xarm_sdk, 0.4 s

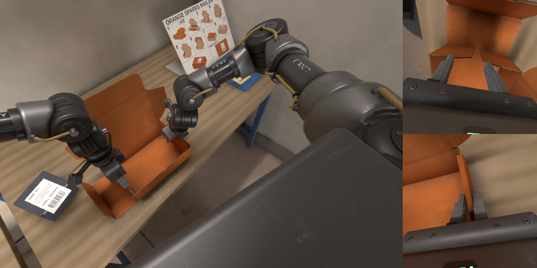R 543 -173 51, 41 11 -91, 23 -97 -1, 14. L 458 54 88, -7 -1 -100, 98 19 -7, 60. Base. Camera 104 -37 686, 49 -31 -82, -53 -85 0
right.set_servo_cartesian([543.2, -173.2, 50.6, -179.5, -25.1, 13.3])
right.set_gripper_position(111)
left.set_servo_cartesian([458.1, 54.0, 88.5, -175.9, 0.0, 100.8])
left.set_gripper_position(461)
base.move(0.0, 0.0, 0.0)

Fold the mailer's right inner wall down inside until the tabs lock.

right.set_servo_cartesian([550.6, -177.2, 34.7, -179.8, -25.2, 12.7])
right.set_gripper_position(81)
left.set_servo_cartesian([456.7, 52.9, 71.0, -175.4, 0.1, 100.8])
left.set_gripper_position(483)
